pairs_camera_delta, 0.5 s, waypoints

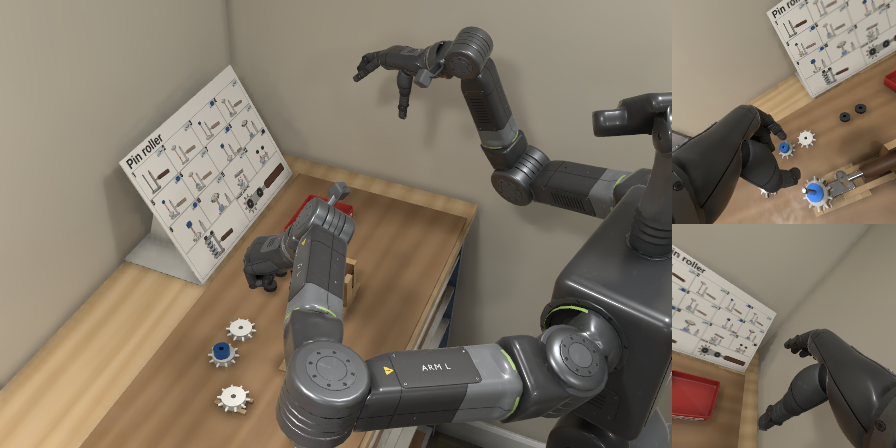R 89 -255 1507, -31 55 78, -72 -67 19, 96, tips 15 -12 123, 21 106 124, 4 106 125, -13 107 122, -28 104 102. L -100 96 1298, 4 66 75, 92 27 -29, 29, tips 15 -16 124, 15 -77 126, 6 -44 74, -10 -40 66, -21 -40 59. Base. Camera 1100, 1 -77 -64

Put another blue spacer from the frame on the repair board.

R: position x=+0 y=+0 z=+1 rotation rx=+0.0 ry=+0.1 rz=+0.0 thumb thumb_x=+0 thumb_y=+0 thumb_z=+0 index index_x=+0 index_y=+0 index_z=+0 ring ring_x=+0 ring_y=+0 ring_z=+0 | L: position x=+39 y=+59 z=+17 rotation rx=-0.4 ry=+0.1 rz=-0.7 grip=+1 thumb thumb_x=+0 thumb_y=+0 thumb_z=+0 index index_x=-1 index_y=+1 index_z=+0 middle middle_x=+0 middle_y=+0 middle_z=+0 ring ring_x=+0 ring_y=+0 ring_z=+0 little little_x=-1 little_y=+0 little_z=+0 | base forward=+0 left=+0 turn_left=+0.0
